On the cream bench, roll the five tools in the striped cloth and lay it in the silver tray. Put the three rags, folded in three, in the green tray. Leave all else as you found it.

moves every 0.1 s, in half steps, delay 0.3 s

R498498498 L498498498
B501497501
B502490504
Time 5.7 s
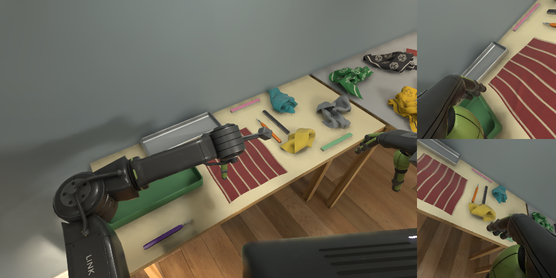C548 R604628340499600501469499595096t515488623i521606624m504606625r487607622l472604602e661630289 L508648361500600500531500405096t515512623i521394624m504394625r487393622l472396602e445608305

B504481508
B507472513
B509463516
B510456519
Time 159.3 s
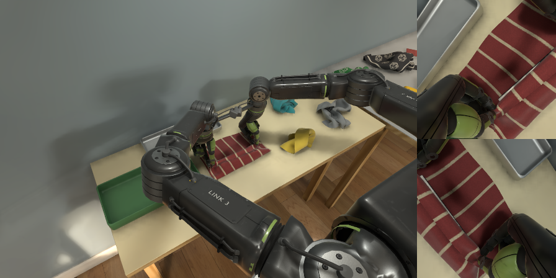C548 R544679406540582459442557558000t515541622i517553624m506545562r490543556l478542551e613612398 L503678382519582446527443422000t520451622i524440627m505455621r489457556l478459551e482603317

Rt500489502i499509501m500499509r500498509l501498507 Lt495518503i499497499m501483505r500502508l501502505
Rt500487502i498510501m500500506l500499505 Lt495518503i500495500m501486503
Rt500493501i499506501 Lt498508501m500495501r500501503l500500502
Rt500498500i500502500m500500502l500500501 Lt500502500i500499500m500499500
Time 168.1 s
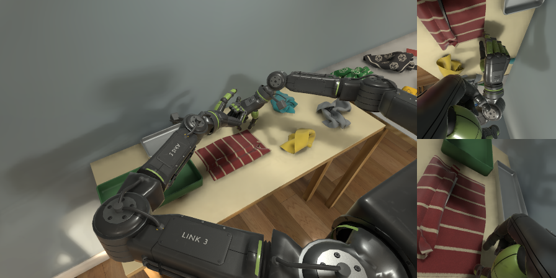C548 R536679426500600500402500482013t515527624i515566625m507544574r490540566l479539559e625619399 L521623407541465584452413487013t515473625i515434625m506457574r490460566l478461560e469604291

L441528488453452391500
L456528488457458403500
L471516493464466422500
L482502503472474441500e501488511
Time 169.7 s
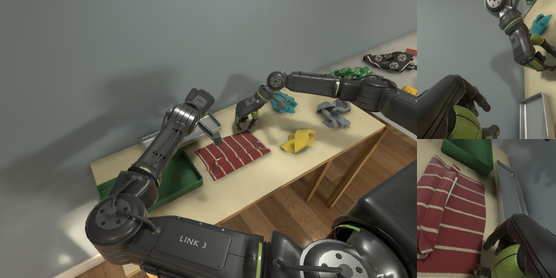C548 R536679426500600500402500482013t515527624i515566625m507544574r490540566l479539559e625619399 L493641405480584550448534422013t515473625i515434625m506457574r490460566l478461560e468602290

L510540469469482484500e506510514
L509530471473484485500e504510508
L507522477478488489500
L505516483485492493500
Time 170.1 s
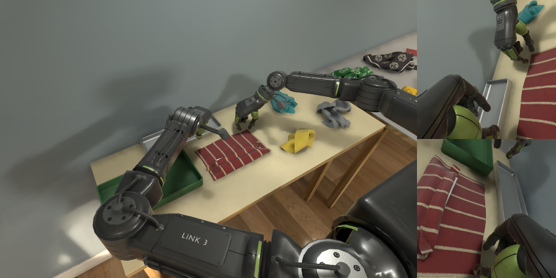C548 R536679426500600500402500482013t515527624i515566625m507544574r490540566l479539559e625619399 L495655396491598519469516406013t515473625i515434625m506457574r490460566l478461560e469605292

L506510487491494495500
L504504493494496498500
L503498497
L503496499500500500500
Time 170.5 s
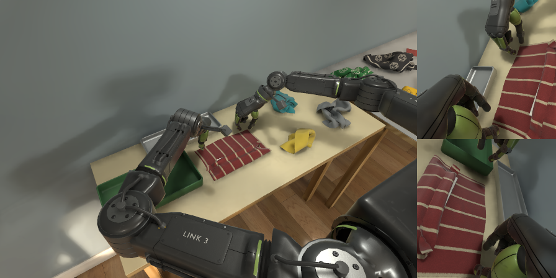C548 R536679426500600500402500482013t515527624i515566625m507544574r490540566l479539559e625619399 L496661391499600502479502402013t515473625i515434625m506457574r490460566l478461560e470606294

hold
hold
R501498498500498500500t500499500i500501500 L500498500500502500500t500501500i500499500
L501498504500506500500
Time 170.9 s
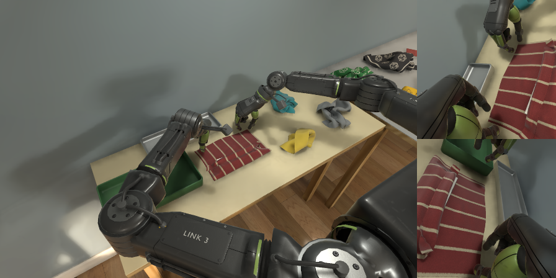C548 R536679426500600500402500482013t515527624i515566625m507544574r490540566l479539559e625619399 L497662390500600500481500402013t515473625i515434625m506457574r490460566l478461560e470606294

L500498506500508500500
R503496499500498500500 L500500508500510500500
R503496499500496500500 L499502510500514500500
R501498498500496500500 L498504512500516500500
R501498498500496500500 L498506512500518500500
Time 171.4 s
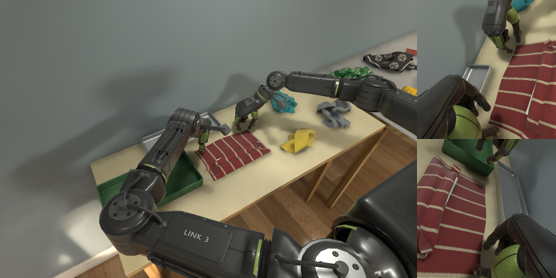C548 R536679426500600500402500481014t515526624i515567625m507544574r490540566l479539559e625619399 L497662391500600500477500403014t515473625i515433625m506456574r490460566l478461560e470607295

R503498499500496500500 L496506511502518501500
R503498499500496500500 L498506512502516501500
R503498499500496500500 L498508512500516500500
R503498499500496500500 L498510512500518500500
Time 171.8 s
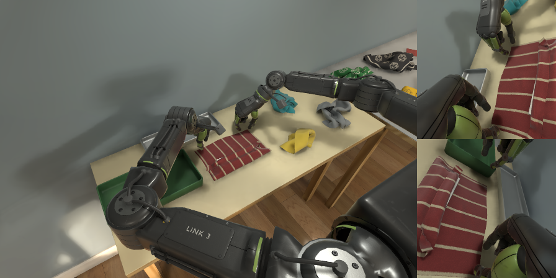C548 R536679426500600500402500478014t515526624i515567625m507544574r490540566l479539559e624619399 L496664394500600499466500406014t515474625i515433625m506456574r490460566l478461560e472608298

R503498499500496500500 L499510510500518500500
R501500498500496500500 L499510510500516500500
R501500498500496500500 L499508510502516501500
R501498498500494500500 L497510510502516501500
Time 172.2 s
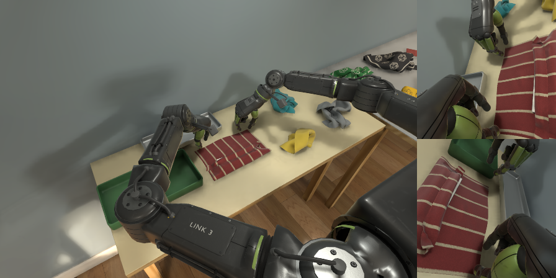C548 R536679426500600500403500475014t515526624i515567625m507544574r490540566l479539559e623619398 L495666397500600500454500411014t515474625i515433625m506456574r490460566l478461560e474611302

L497512510500518500500
R503498499499494502500 L499512510500518500500
R502500501499494504500 L499512510503520499500
R503500499499494504500 L499514510503520499500
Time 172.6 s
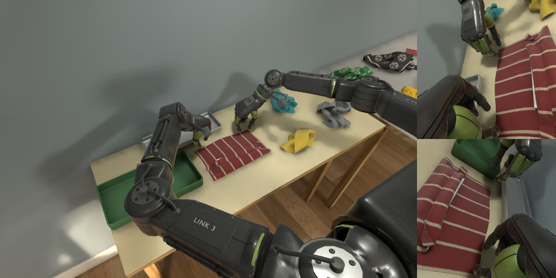C548 R536679426500600500404500472014t515526624i515567625m507544574r490540566l479539559e622619398 L494668399500600500444500417014t515474625i515433625m506456574r490460566l478461560e477613306

R503498499499492504500 L499518510503520499500
R503500499 L500520508503518499500
R501502498501496503500 L498522506503512499500
R501504498 L499524502501506498500
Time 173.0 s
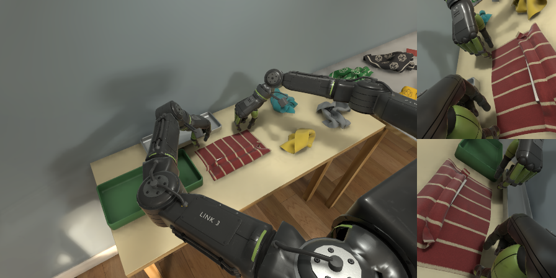C548 R536680426499600499405499468014t515526624i515567625m507544574r490540566l479539559e621620398 L494672402501600501433502426014t515474625i515433625m506456574r490460566l478461560e481616312

R501508498 L501524498
R503510499 L503520497
R503508499 L501516496
R501504496 L501508498
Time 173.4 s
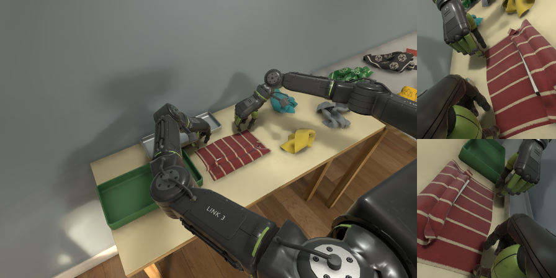C548 R536681426497600499407497464014t515526624i515567625m507544574r490540566l479539559e620621397 L493678404503600502424504435014t515474625i515433625m506456574r490460566l478461560e486619317

R501500496
hold
hold
hold
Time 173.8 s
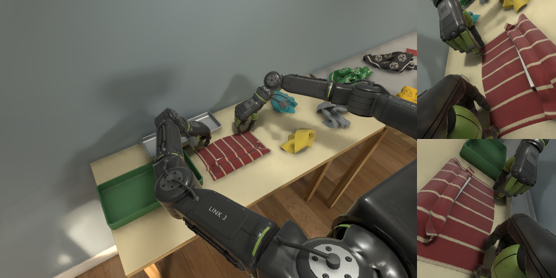C548 R536683426497600499407497464014t515526624i515567625m507544574r490540566l479539559e619622397 L493682404503600502424504435014t515474625i515433625m506456574r490460566l478461560e488621318

hold
R503496499
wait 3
L501500496
R501500498 L501502496
R501502498 L503502499
R501504496 L503502499
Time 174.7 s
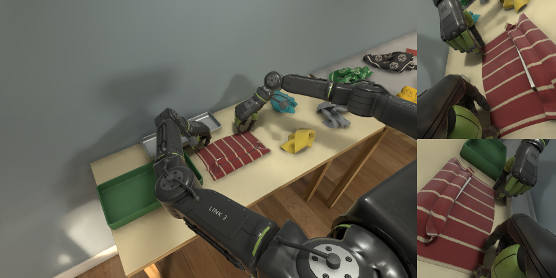C548 R536683426497600499407497464014t515526624i515567625m507544574r490540566l479539559e620622397 L493682404503600502424503435014t515474625i515433625m506456574r490460566l478461560e488621318

R501504496 L503504497
R501504498
Rt501500500
hold
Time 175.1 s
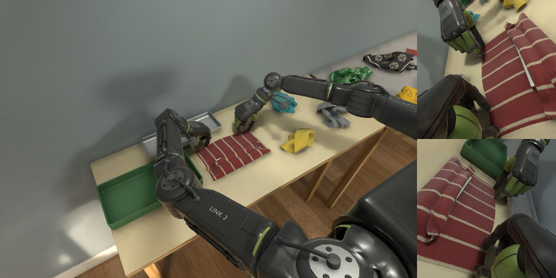C548 R536684426497600499407497464014t515526624i515567625m507544574r490540566l479539559e619622396 L493682404503600502425503435014t515474625i515433625m506456574r490460566l478461560e488621318

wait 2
Rt500502500i500498500 L503504499t500496499i500502499l501500500
R499504496t501511498i502489498m500500498r500500498l500500499 Lt501491498i501507498m500500498r500500498l501500498
Rt500504500i500496500m499500500r500500501l500500501 L504504499t501484496i501513496m500500497r500500497
R497504495t500499500i500501500r500500501 L506502502t502478492i503520493m500500497r500500497l501500497
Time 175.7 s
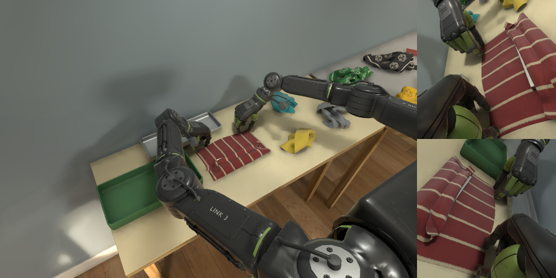C548 R536684426497600499407497464014t515526624i515567625m507544574r490540566l479539559e619622396 L493682404503600502425503435014t515474625i515433625m506456574r490460566l478461560e488621318

R497502495t501506498i501494498m500500499r500500499l501500499 L506500502t501484494i502515495m500500497r500500497l501500497
R497504495t502518494i503482493m500500497r500500497l501500497 L506498500t502484493i503515494m500500497r500500497
R497502495t503525491i504476490 L504500499502500501500t502483493m500500497r500500497l500500498
R497500495t502518493i503484493m500500497r500500497l501500497 L504502499t502482493i503516493m500500497r500500497l500500498
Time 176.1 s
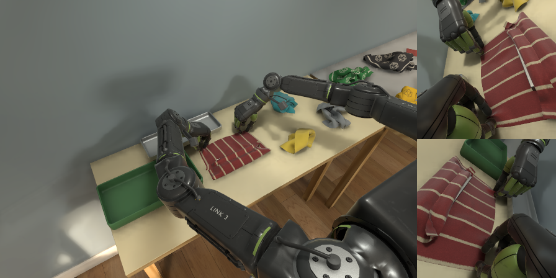C548 R535684426497600499407497464006t515531623i516562625m506543574r490540566l478539560e618622396 L494683404503600502424503435000t516460621i517446622m506456572r490460564l479461558e489622319

Rm500500497r500500497 L504502499t501481492i501517492m500500497l500500498
R499500497t501516493i501485493m500500497l500500498 L506504500m500500497r500499497l500499498
R497500497m500500497r500500497l500500498 Li497516492m500500497l500499498
R497502497t501516493m500500497l500500498 L504502499t503482493i501518492
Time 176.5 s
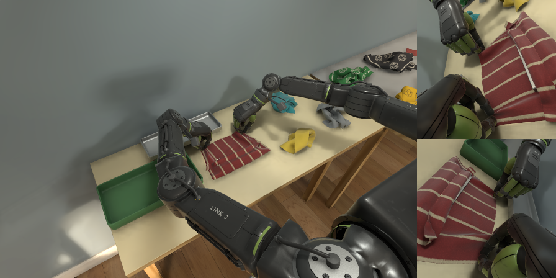C548 R534685426497600499407497464000t516542621i519551621m506544571r490540563l479539557e618623396 L494683405503600503424504435000t518460621i521446623m506456568r490460560l479461554e489622318

Ri499484492m500500497r500501497l500501498 L502504501m500499498r500499499l500499499
R501504498t502517493m500500497l500501498 Lt505481492i504519491l500499499
R501504498i500483492 Lt505480492i504520491m500499499r499499499
Rm500501498r499501498l500501499 L503504499r499499499
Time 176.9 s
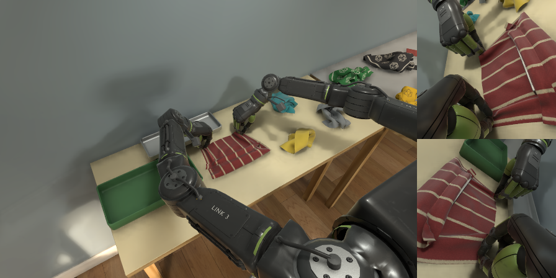C548 R534685425497600499407497464000t516543620i521551622m506544567r490540559l479539554e617623396 L495683405503600503424504435000t513458621i517446623m507456564r490459557l479460552e489622319

Rt503518492i503481491l500501499 Lt505480491
Rr499501499 L501504498t505479491i504521490r500498499
Rt503519492i502481490r500502499l500501499
R503504499
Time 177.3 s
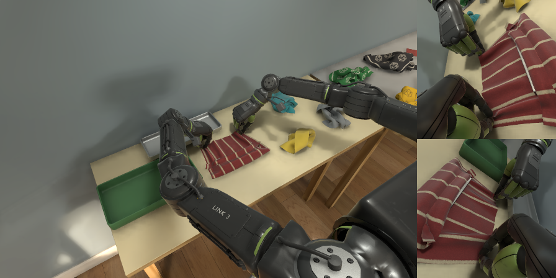C548 R533685425497600499407497464000t515543621i518551623m506544564r491541557l479540552e616623395 L495683405503600503425504435000t513459622i517446623m507455563r490458557l478459551e490622319

Lt505478490
Ri503480490 Li504521489
Rt504519491
hold
Rt504520491
R503504499
R503502499 L501502496
R503500499i504479489 L501498496
R503494499 L501494496499500502500
R503488497 L502488494
R504482495503500499500 L504482495499500502500
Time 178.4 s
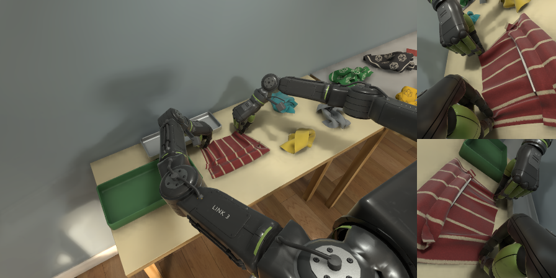C548 R533684425497600499407497464000t514543622i517551623m506545563r490543556l478542551e616623395 L495683405503600503424504435000t513459622i517447624m507455563r490457556l478459551e489622319

R504480493t505521490 L504480493501500504500
R504480493503500499500t502498502i499503502m500499508r500497508l501497506 L506482494
R504486495t502499502i499502502m500499511r500497511l501497509 L504488495
Rt501500502i499500502r500498509
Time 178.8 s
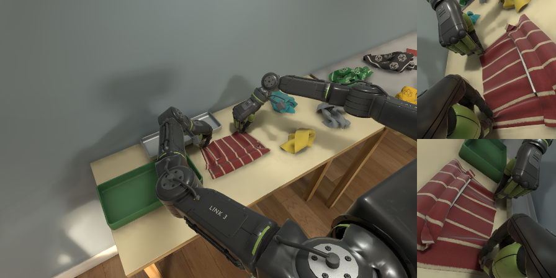C548 R533683425497600499407497464000t513543622i518551623m506545563r490543556l478542551e618622396 L495681405502600502424503435000t513459622i517447624m507455563r490457556l478459551e488621318

Ri500497500
Rt502512496i502487495m500500499r500500499l500500499
Rt503518493i504482492m500500497r500500498
R503498499t502509496i502492496m500500498
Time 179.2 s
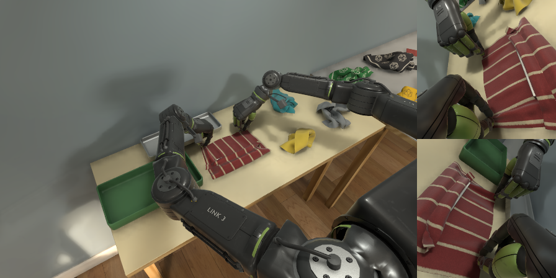C548 R534680425498600501407499464000t514540624i516554626m506543573r490540565l479539559e620621397 L496679404500600503424502435000t513459622i517447624m507455563r490457556l478459551e486620316

R504498499t501493499i499508500m500500501r500500501l500500501
R506498502499500497500t501482500i499520501m500500503 L504498499
R508498502t501481501
R508496502t500487501i499513501r500500501 L506500500498500499500
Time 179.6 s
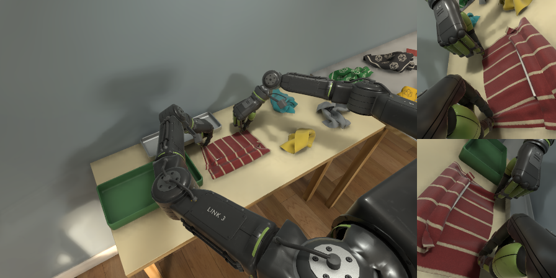C548 R534680425498600501407498464000t514542624i517551625m506544571r490540564l479539558e619621397 L496679404500600503424502435000t513459622i517447624m507455563r490457556l478459551e486620317

R508496502499500497500i499504500 L506500500
R504498499 L506498500
R501502496 L504498501499500502500
R501506498 L506498502
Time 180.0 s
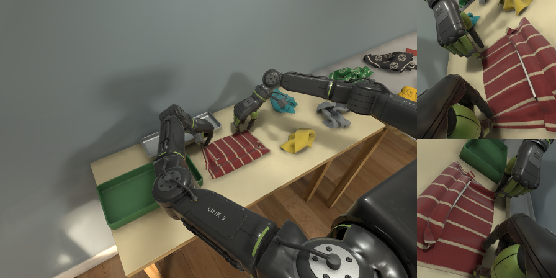C548 R535680426499600500407499464018t515524624i516570626m506544574r490540566l478539559e619621397 L496679405500600502424501435000t513459622i517447624m507455563r490457556l478459551e487620317

R503506499 L506498500498500499500
R501506498 L504498499
R501506498 L504498499
R501506496 L504498499
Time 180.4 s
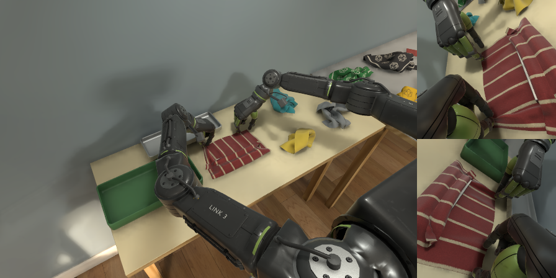C548 R535681426500600500407500464020t515523624i515571626m506544574r490540566l478539559e618621397 L497679405500600501424501435000t513459622i517447624m507455563r490457556l478459551e488620318

hold
Rt500501500
hold
hold
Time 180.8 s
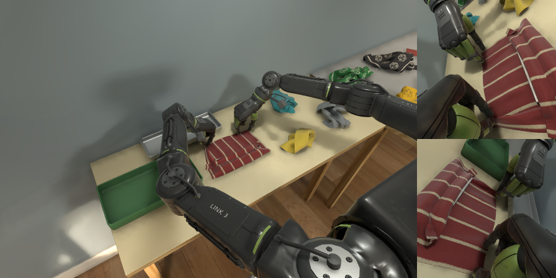C548 R535683426500600500407500464020t515523624i515571626m506544574r490540566l478539559e618622396 L498679406500600500424501435000t513459622i517447624m507455563r490457556l478459551e488620319

R503498499
R503502499
R501504498
R501504496
R501504496
L503498499
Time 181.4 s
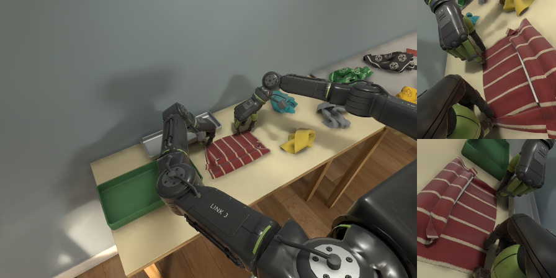C548 R536683426500600500407500464019t515523624i515571626m506544574r490540566l478539559e618622396 L498679406500600500424501435000t513459622i517447624m507455563r490457556l478459551e488620319

R503506499i500500499
hold
hold
hold
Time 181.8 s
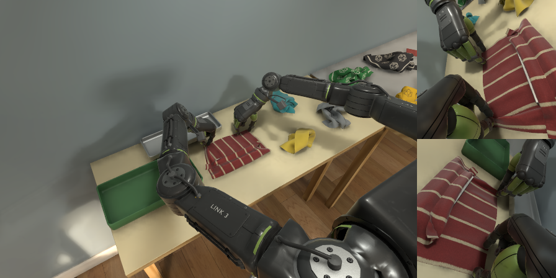C548 R535684426500600500407500464019t515523624i515570626m506544574r490540566l478539559e617622396 L498679406500600500424501435000t513459622i517447624m507455563r490457556l478459551e488620319

R503504497t500503500i500498500
Rt501508499i501494499m500500498r500500498l501500499
Rt501511498i501491498m500500497r500500497l501500497
Ri501493499m500500497
R501504496t500503499i500498500m500500497r500500497l501500497
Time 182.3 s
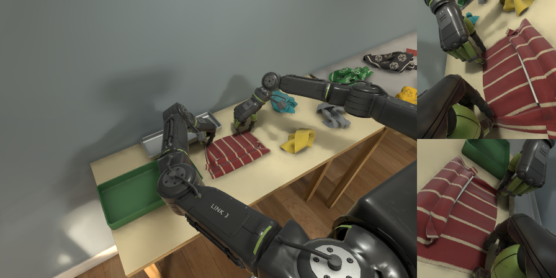C548 R535684426501600500407501464018t515524624i515569625m506544574r490540566l478539559e617622396 L498680406500600500424501435000t513459622i517447624m507455563r490457556l478459551e489620319

Rt499499501i499501501m500500497r500500497l500500498
Rt499497501i499502501m500500497l500501498
Ri499502501r500501498
Rr500501500l500501500
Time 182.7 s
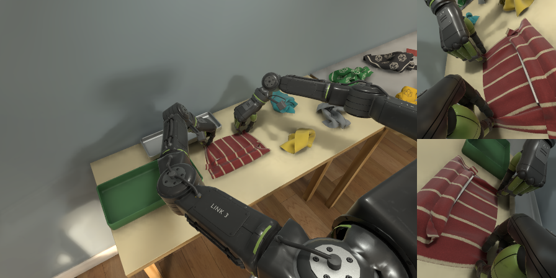C548 R535684426501600500407500464005t516533622i516562624m506544570r490540562l479539556e617622396 L498680406500600500424501435000t513459622i517447624m507455563r490457556l478459551e489620319

Rt500497501i500503501m500500502r500500501l500500502
Rt500498501i500501501m500500506r500500506l500499505
R503506497t500503500i500497499m500500505r500500504l500499504
Rt500507499i501492498m500500499r500501499l500500499
Rt500506499i500494498r500500497l501501497
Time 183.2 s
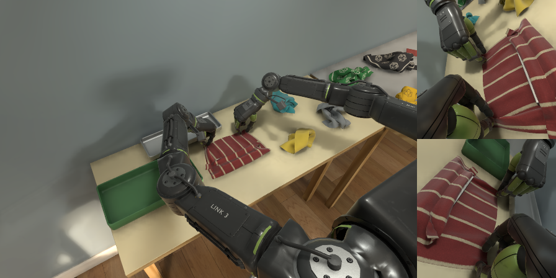C548 R535684426500600500407500464007t516532623i516563625m506543569r490540561l479540556e617622396 L498679406500600500424501435000t513459622i517447624m507455563r490457556l478459551e489620319

R503504499t501509498i501492498
Rt501514495i502487495m500500497r500500497l501501498
R501504496t502518493i503483493m500500497l500500498
Rt502516493i503485493m500500497r499500497l500500498
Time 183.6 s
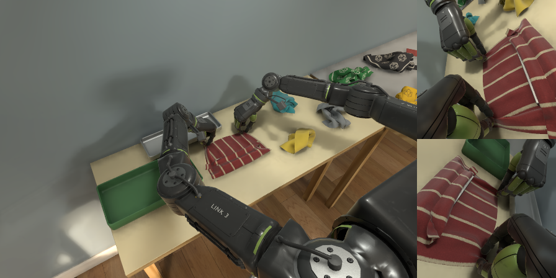C548 R535684426500600500407500464000t516537622i516557623m507543569r490541562l479540556e617622396 L498679406500600500424501435000t513459622i517447624m507455563r490457556l478459551e489620319

R503502497m500500497r499500497l500500498
Rt501513495i502487495l500501498
R503504499t501511496i502489496m500501498r500501498
Rt501509497i502491497m500501498l500501499
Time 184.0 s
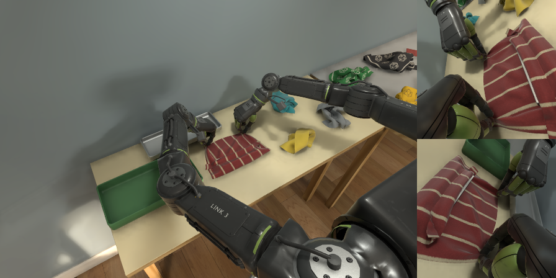C548 R535685426500600500407500464000t516543621i517552622m507543566r490541559l479540554e617622396 L498679406500600500424501435000t513459622i517447624m507455563r490457556l478459551e489620319

Rt502515494i503485493r500501499l500501499
Rm500501499r500501499
Rt502518492i503482491
Rt502519492r500501499
Ri503481491
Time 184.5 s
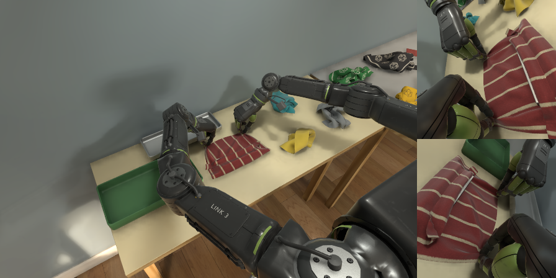C548 R535684426500600500407500464000t516543621i517552623m507544563r490542557l478542551e617622396 L498679406500600500424501435000t513459622i517447624m507455563r490457556l478459551e489620319

Ri503481491
Ri503480490
Rt503519491
Rt503520491i503480490
hold
hold
Ri504479490
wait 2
R504504499t503521490i504479489 L501498498
R505500497 L501496498499500502500
R503498497 L499496497
R501494496502502501500 L499494496
R502488494 L500492494
